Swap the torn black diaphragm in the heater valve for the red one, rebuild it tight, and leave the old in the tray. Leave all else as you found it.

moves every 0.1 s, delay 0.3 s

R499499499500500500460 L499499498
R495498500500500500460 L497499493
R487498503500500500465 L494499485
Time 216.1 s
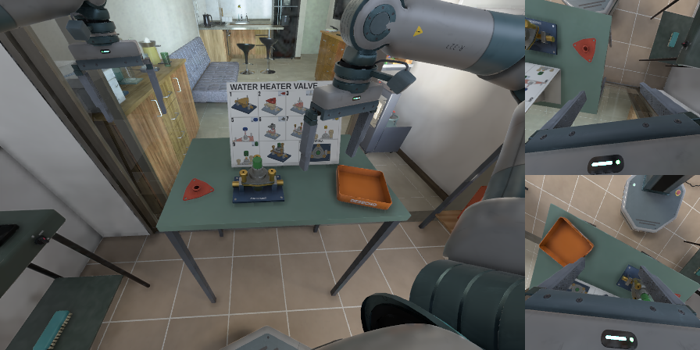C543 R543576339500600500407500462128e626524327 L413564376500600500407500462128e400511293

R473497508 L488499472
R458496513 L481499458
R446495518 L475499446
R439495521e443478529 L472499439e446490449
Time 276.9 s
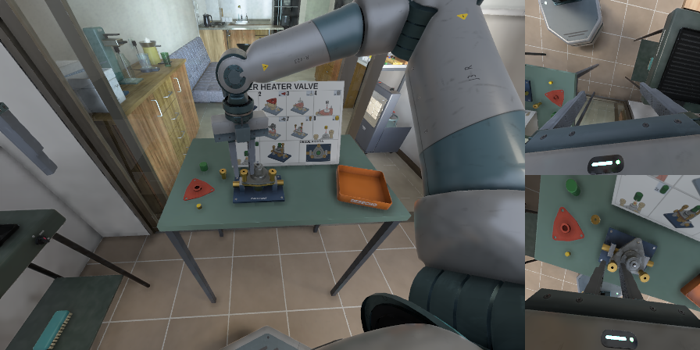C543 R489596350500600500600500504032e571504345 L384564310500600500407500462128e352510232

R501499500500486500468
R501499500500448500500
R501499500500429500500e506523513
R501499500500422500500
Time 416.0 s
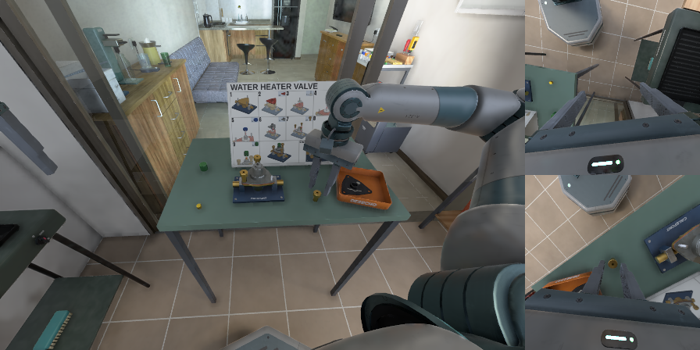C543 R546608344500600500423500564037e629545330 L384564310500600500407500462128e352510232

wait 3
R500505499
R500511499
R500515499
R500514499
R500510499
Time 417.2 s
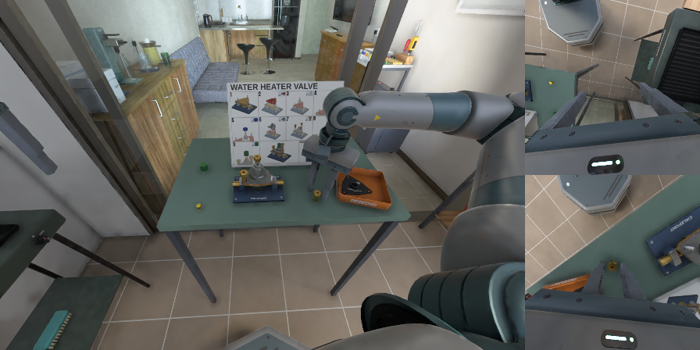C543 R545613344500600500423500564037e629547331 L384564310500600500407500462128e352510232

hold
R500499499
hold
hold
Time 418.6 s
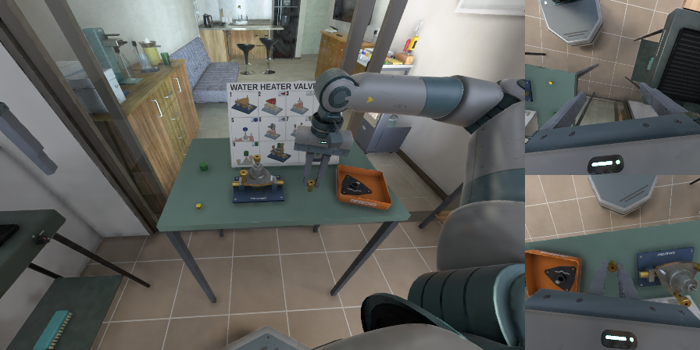C543 R535600346500600500400500505023e619540338 L384564310500600500407500462128e352510232

R450477507501438501500e448488523
R459485506501439501500
R470492504501441500500
R482499502500448500500
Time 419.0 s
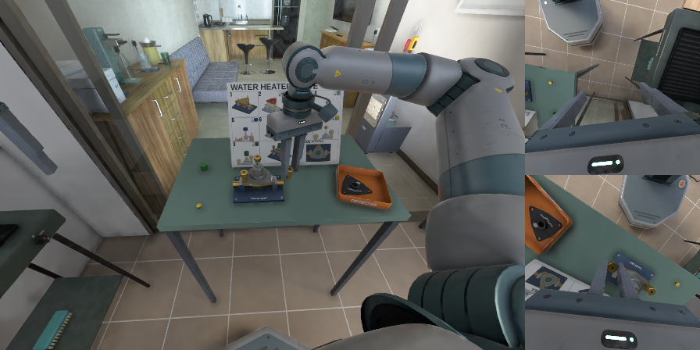C543 R518591349500600499418500442023e602535347 L384564310500600500407500462128e352510232

R491504501500457500500
R497505500500471500500
R500504499
R501502499
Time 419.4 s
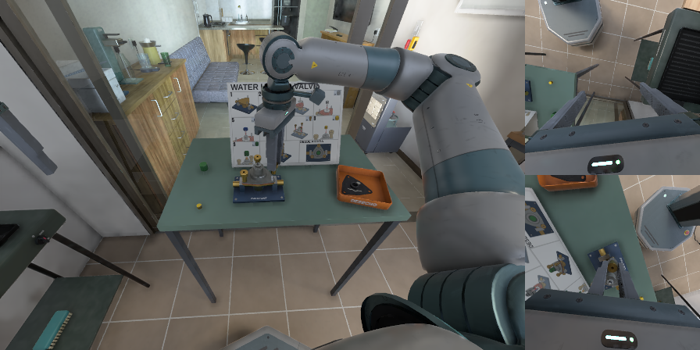C543 R510589350501600500464500407023e594536351 L384564310500600500407500462128e352510232

hold
hold
hold
hold
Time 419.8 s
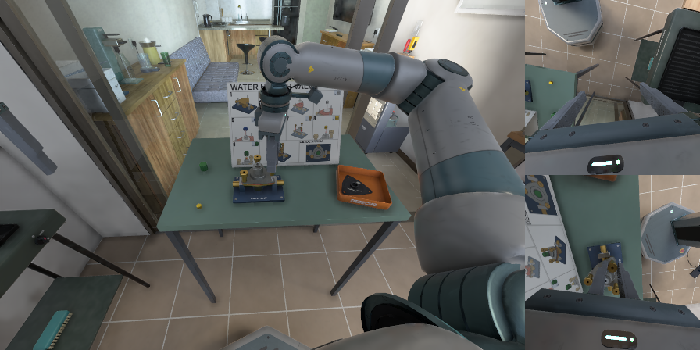C543 R510591350501600500477500403023e594537351 L384564310500600500407500462128e352510232

hold
R501499499
R502499499
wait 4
R500500499
R500501499500500501500
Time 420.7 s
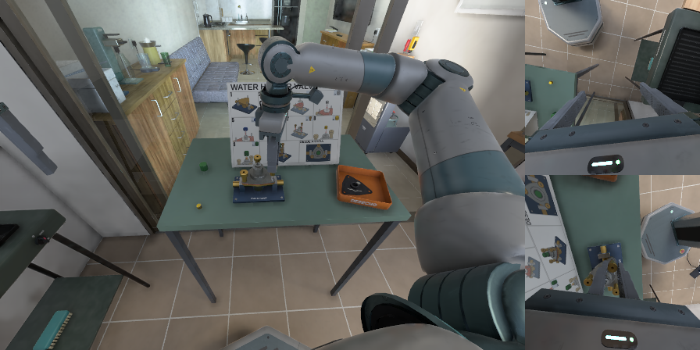C543 R511591350501600500477500403023e594537351 L384564310500600500407500462128e352510232

R500502500
R501504500
R501505499
R501507499e500501500
R500507499
R500507499
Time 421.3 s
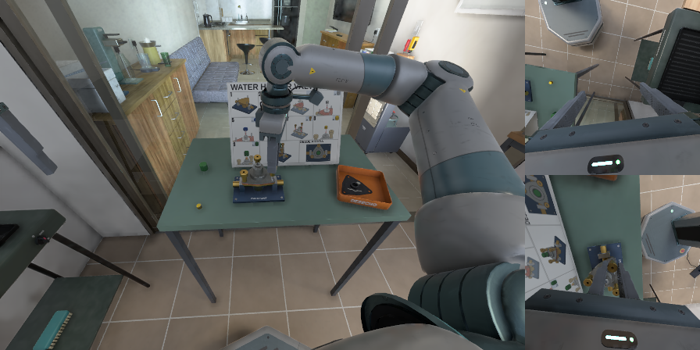C543 R510592351500600500477500403023e594538351 L384564310500600500407500462128e352510232

R500507499
R501506499
R501504499
hold
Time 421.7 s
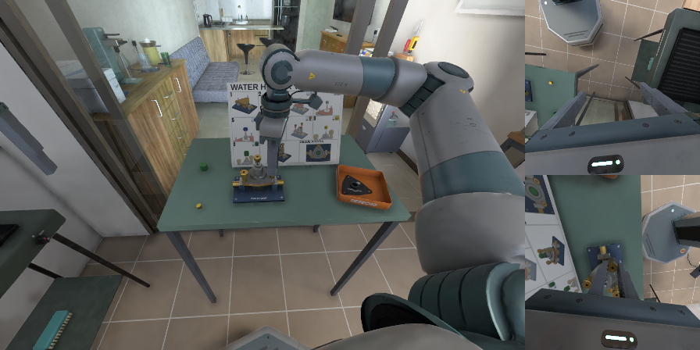C543 R510594351500600500477500403023e595539351 L384564310500600500407500462128e352510232

hold
R501500499500524500500
R501500499500548500500
R500500499500569500500e499492499
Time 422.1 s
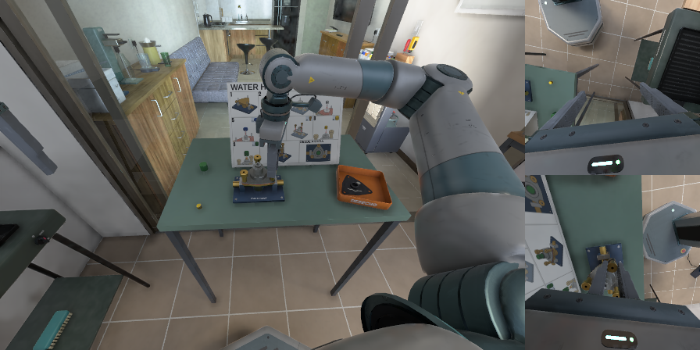C543 R510596351500600500477500403023e595539351 L384564310500600500407500462128e352510232

R500500499500577500500
R500500499500579500500e499488498
R500500499500580500500
R500500499500580500500
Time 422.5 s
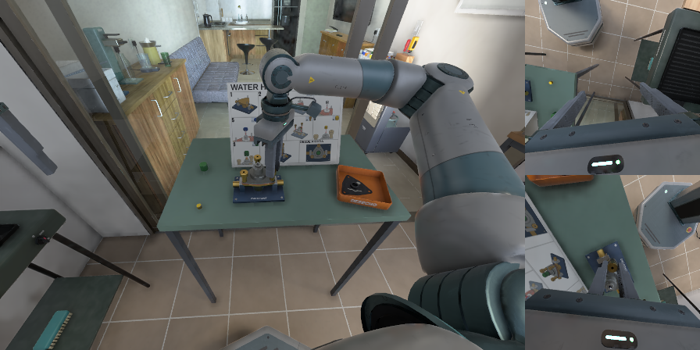C543 R510596351500600500435500424023e595538351 L384564310500600500407500462128e352510232

R500500499500581500500e499489498
R500500499500581500500
R500500499500581500500
R500500499500581500500e499487497
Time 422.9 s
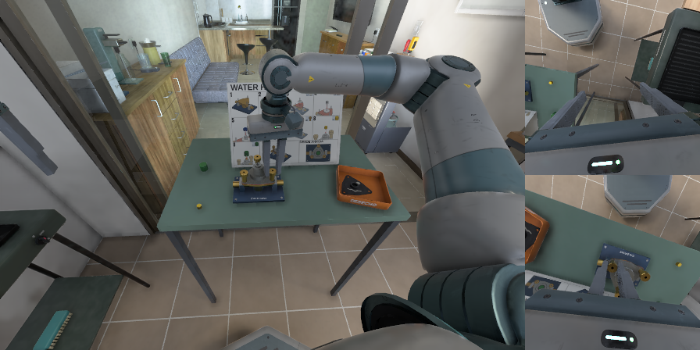C543 R510596351500600500400500500023e595534350 L384564310500600500407500462128e352510232

R500500499500581500500
R500500500500581500500
R500500500500580501500e499489497
R500500500500580501500
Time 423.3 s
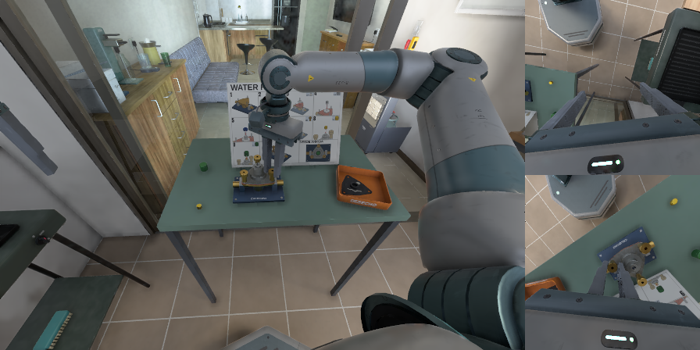C543 R510596351500600500435500576023e595530349 L384564310500600500407500462128e352510232

R500500500500581501500
R500500500500581501500e499488496
R501500500500581501500
R501500500500581501500
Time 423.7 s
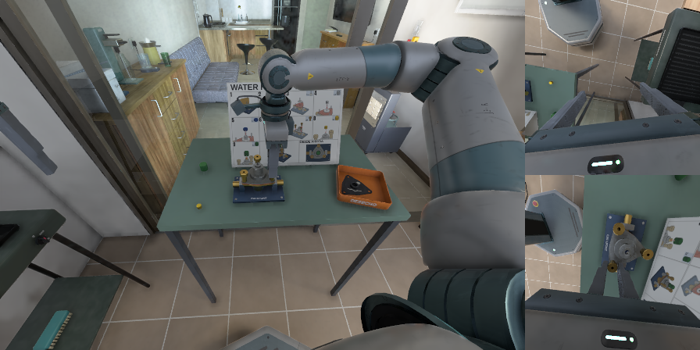C543 R510596351500600500516500599023e595527348 L384564310500600500407500462128e352510232

R501500500500581501500e500486495
R501500500500581500500
R501500500500581500500
R501500499500581500500e498485495
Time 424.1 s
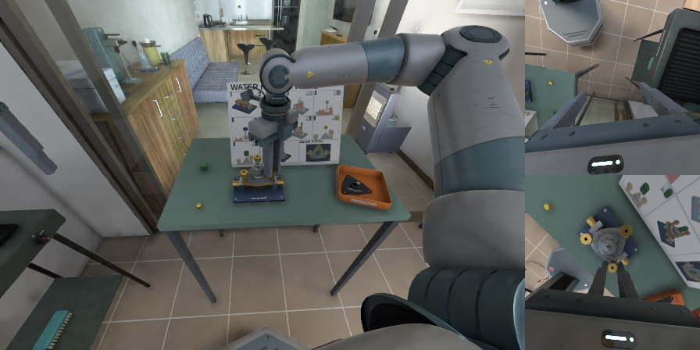C543 R510596351500600500585500552023e595522347 L384564310500600500407500462128e352510232

R501500499500580500500
R501500499500580500500
R501500499500576500500
R501500499500557500500e497488496
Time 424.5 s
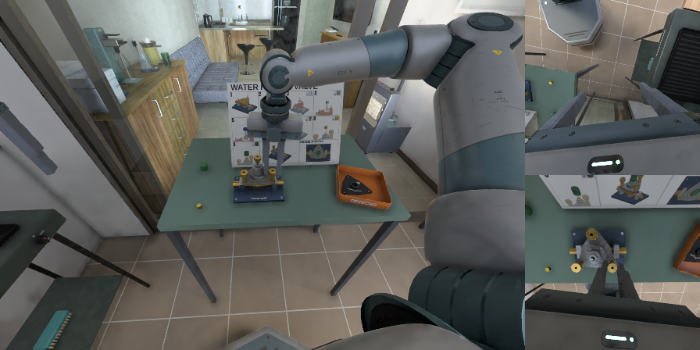C543 R510596351500600500595500468023e594518345 L384564310500600500407500462128e352510232

hold
hold
R501500499501505500500
hold
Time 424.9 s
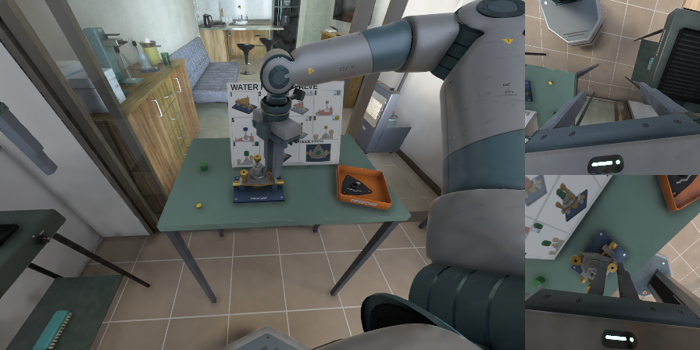C543 R510596351500600500548500412023e594514344 L384564310500600500407500462128e352510232

hold
hold
R501500499500476500510
R501500499500452500509
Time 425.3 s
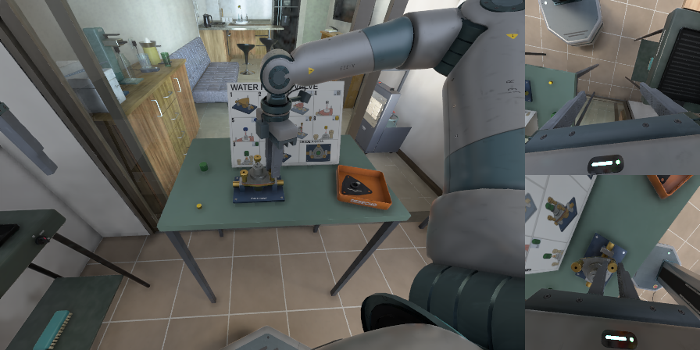C543 R510596351500600500541500409023e594513343 L384564310500600500407500462128e352510232

R501500499501432500500
R500499500501424500500e501517507
R500500500501422500500
R500499499500421500500e500515506
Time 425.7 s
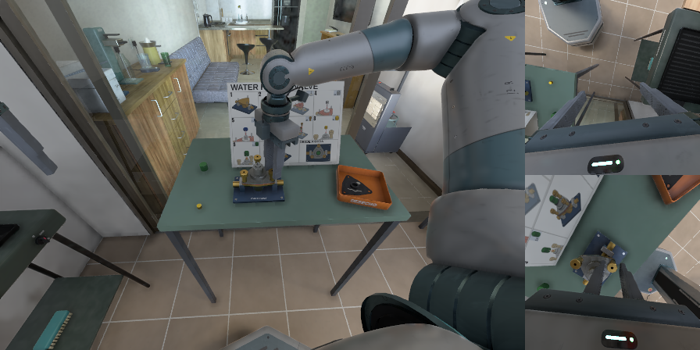C543 R510596351500600499564500423032e594516344 L384564310500600500407500462128e352510232

R500499499500420500500
R501499499500420500500e500513505
R501499499500420500500
R501499499500420500500
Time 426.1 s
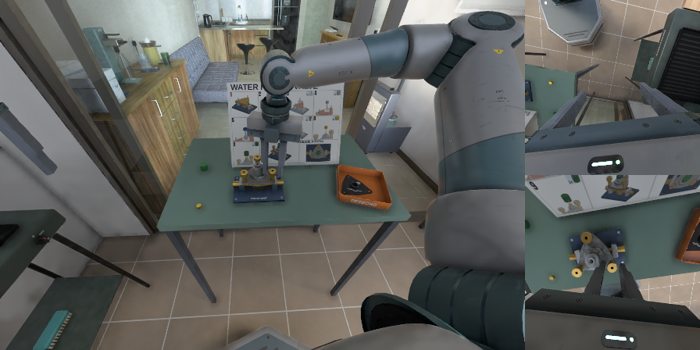C543 R510596351500600500600500496032e595521346 L384564310500600500407500462128e352510232

R500499499500420500500e499514505
R500500499500420500500
R501500500500421500500e499512504
R500499499500421500500
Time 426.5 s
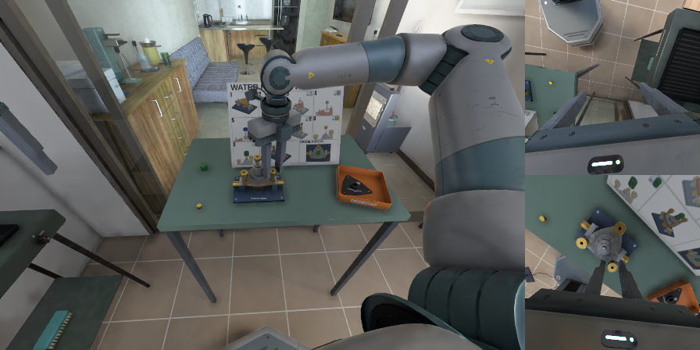C543 R510596351500600500568500573032e595525348 L384564310500600500407500462128e352510232

R501499499500421500500
R500499499500420500500e499512504
R500499499500420500500
R500499499500420500500
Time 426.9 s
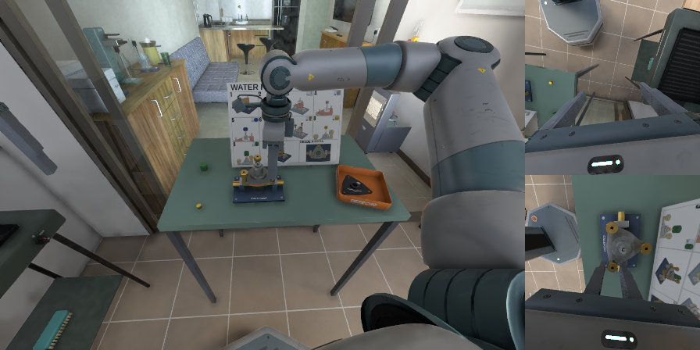C543 R510596351500600500490500600032e595529349 L384564310500600500407500462128e352510232

R500499499500420500500e498513504
R501499499500420500500
R501500499500420500500e498510503
R501499499500420500500
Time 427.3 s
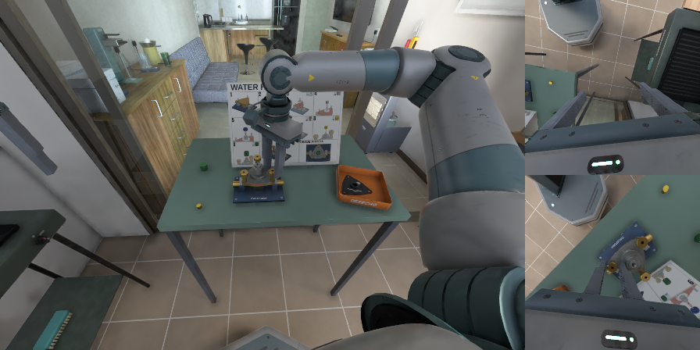C543 R510596351500600500418500558032e595533350 L384564310500600500407500462128e352510232

R500499499500423500500
R500499499500442500500
R500499499501468500468
R501500499501506500500e498498500
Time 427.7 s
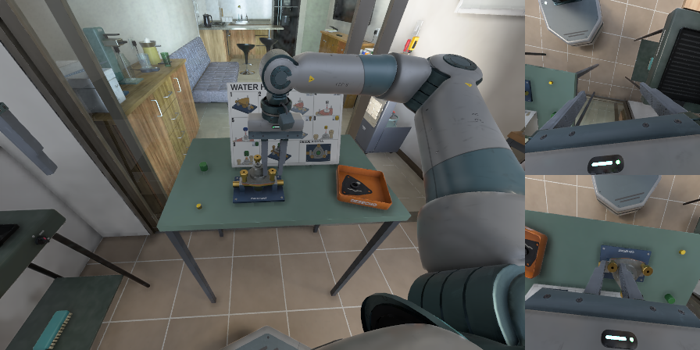C543 R510596351500600500403500476032e595536351 L384564310500600500407500462128e352510232

R501499499500539500500
R500499499500563500500e499489498
R500499499500574500500
R500500499500578500500
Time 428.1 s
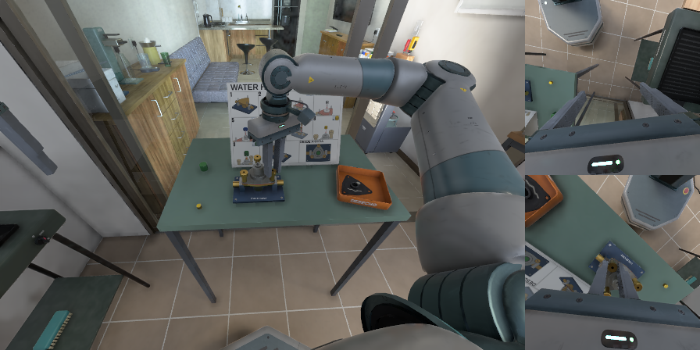C543 R510596351500600500415500448022e595537351 L384564310500600500407500462128e352510232

R500500499500579500500e499489498
R500500499500580500500
R500500499500580500500
R500500499500580500500e499488497
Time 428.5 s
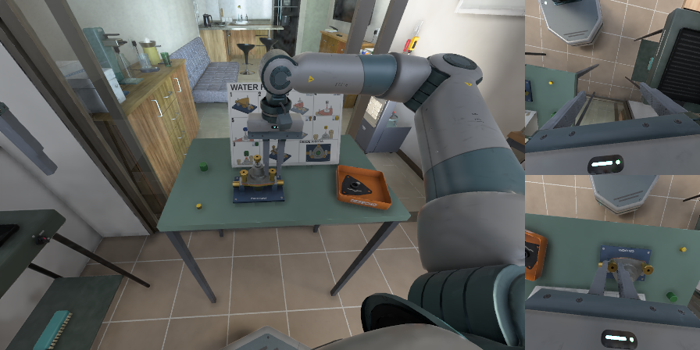C543 R510596351500600500402500522022e595534350 L384564310500600500407500462128e352510232

R500500499500580500500
R500500499500580500500
R500500499500580501500e499489497
R500500499500580501500
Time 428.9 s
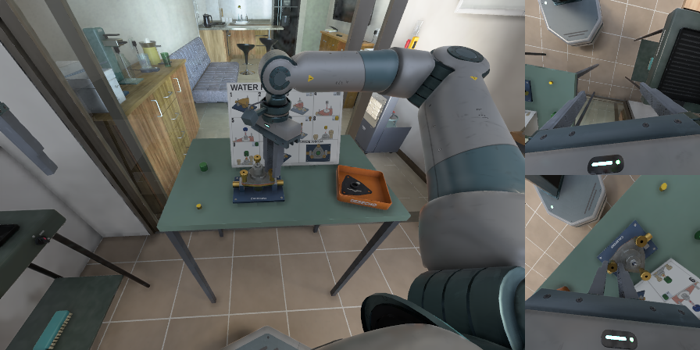C543 R510596351500600500452500588022e595530349 L384564310500600500407500462128e352510232

R500500499500580501500e500486496
R500500499500580501500
R500500499500580500500
R500500499500580500500e498487496
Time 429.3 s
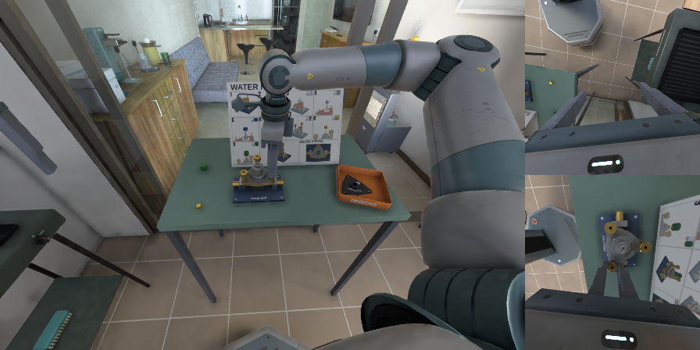C543 R510596351500600500535500594022e595526348 L384564310500600500407500462128e352510232

R500500499500580500500
R500500499500580500500
R500500499500580500500e498485495
R500500499500579500500
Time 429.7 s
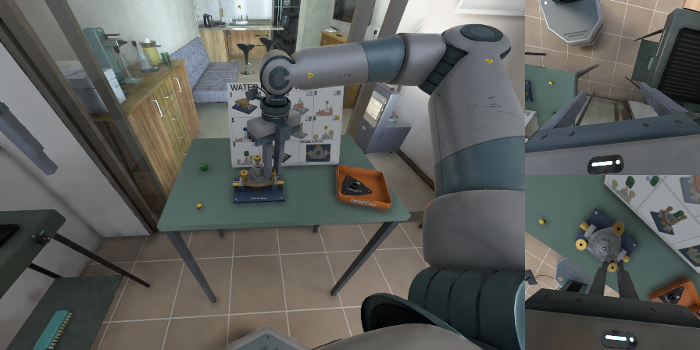C543 R510596351500600500594500535022e595521346 L384564310500600500407500462128e352510232

R500500499500579500500
R500500499500578500500
R500500499500561500500e497487496
R500500499500538500500
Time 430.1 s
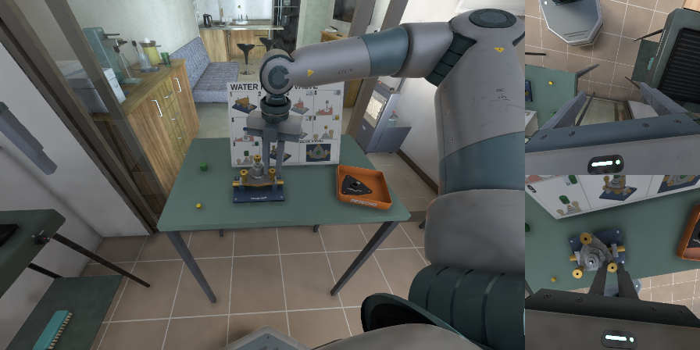C543 R510596351500600500588500452022e594517345 L384564310500600500407500462128e352510232

hold
hold
hold
hold
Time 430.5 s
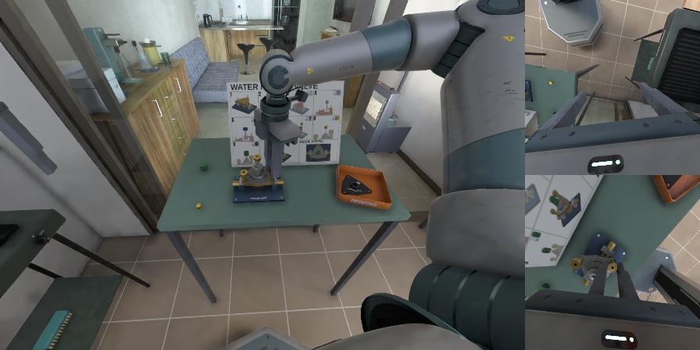C543 R510596351500600500544500410022e594513344 L384564310500600500407500462128e352510232

R500500499500476500510
R500500499500452500500
R501500499500432500500
R501499500500424500500e502515506
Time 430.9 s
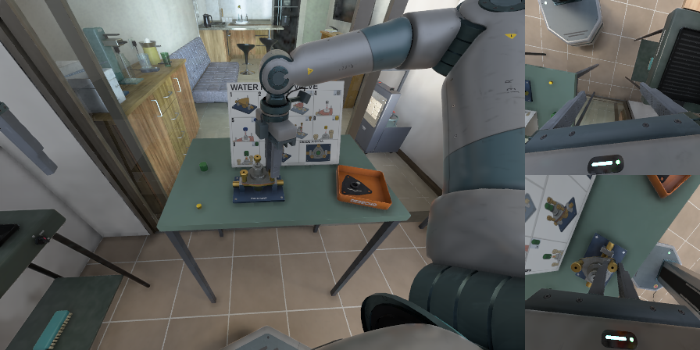C543 R510596351500600500541500409022e593513344 L384564310500600500407500462128e352510232

R501499499500421500500
R501499499500420500500
R501499499500420501500e502515505
R501499499500420501500
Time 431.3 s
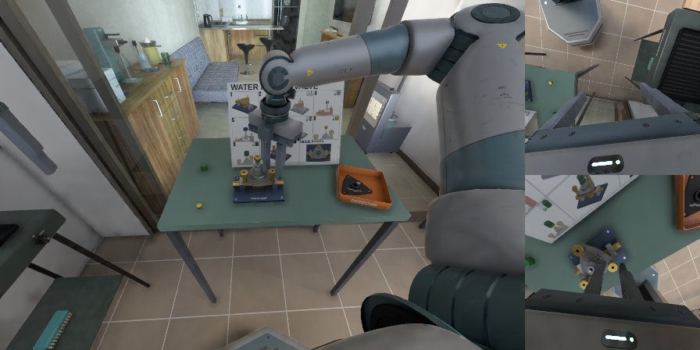C543 R510596351500600500589500455032e594518345 L384564310500600500407500462128e352510232

R501499499500421501500
R500499499500421500500
R500499499500421500500e499513505
R500500500500420500500
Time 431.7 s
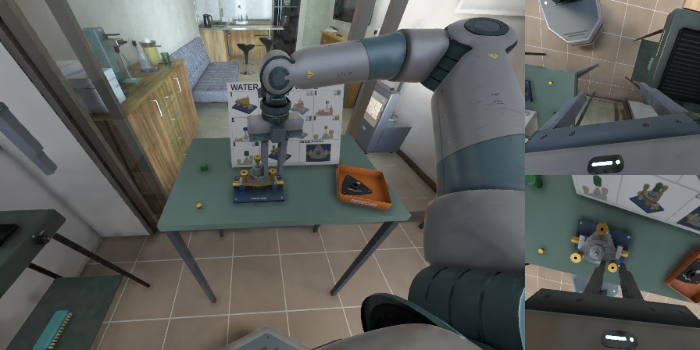C543 R510596351500600500592500538032e595523347 L384564310500600500407500462128e352510232

R501499500500420500500
R501499499500420500500e500512504
R501499499500420500500
R501500499500420500500
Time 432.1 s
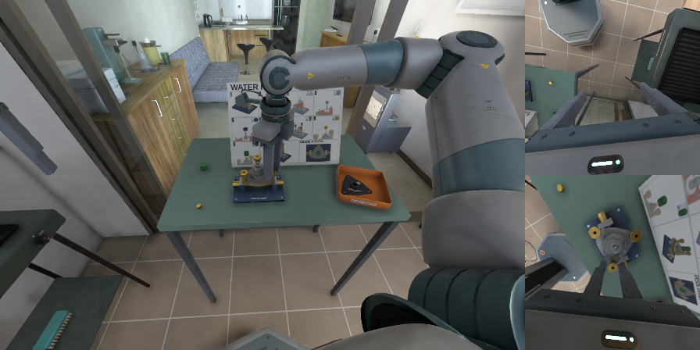C543 R510596351500600500532500595032e595527348 L384564310500600500407500462128e352510232

R500500499500420500500e499513504
R501500499500420500500
R500499499500420500500
R500499499500420500500e498512504
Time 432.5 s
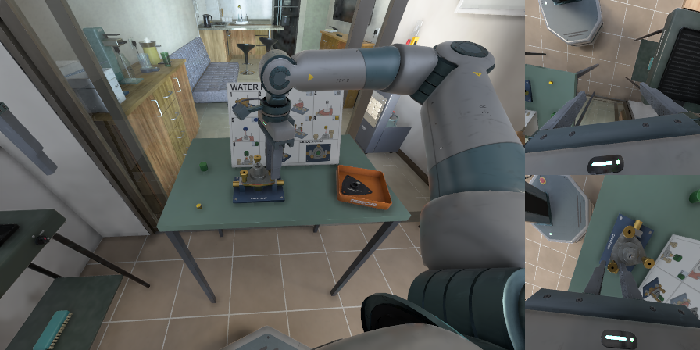C543 R510596351500600500449500586032e595531349 L384564310500600500407500462128e352510232

R501499499500421500500
R500499499500421500500e498509503
R501500499500423500500
R501499499500441500500
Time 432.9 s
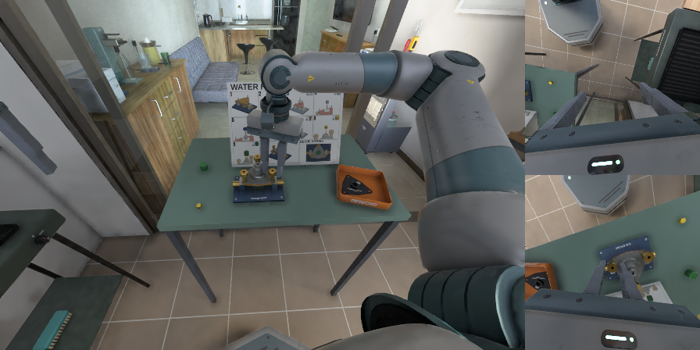C543 R510596351500600500402500518032e595535350 L384564310500600500407500462128e352510232

R501499499500467500468
R500499499500506500500
R500499499500540500500e499493499
R500499499500563500500
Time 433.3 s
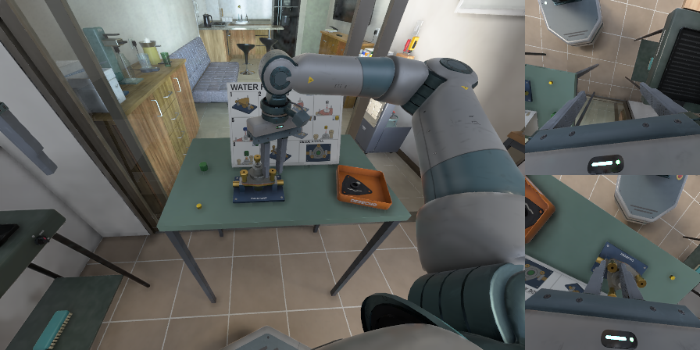C543 R510596351500600500416500446032e595537351 L384564310500600500407500462128e352510232

R500500499500574500500
R500500499500578500500e500490498
R500500499500579500500
R501500499500580500500e499487497
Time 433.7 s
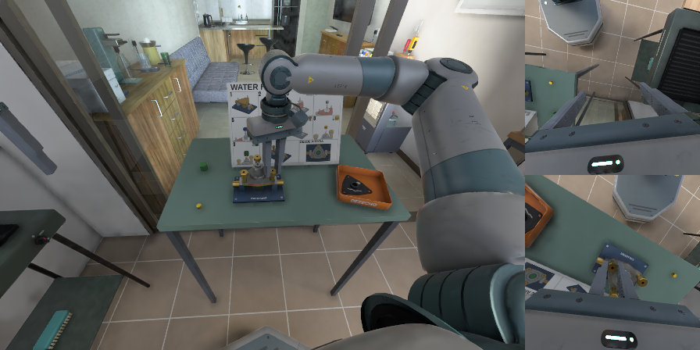C543 R510596351500600500402500480022e595535350 L384564310500600500407500462128e352510232

R501500499500580500500
R501500499500580500500
R501500499500580500500e499489497
R501500499500580500500
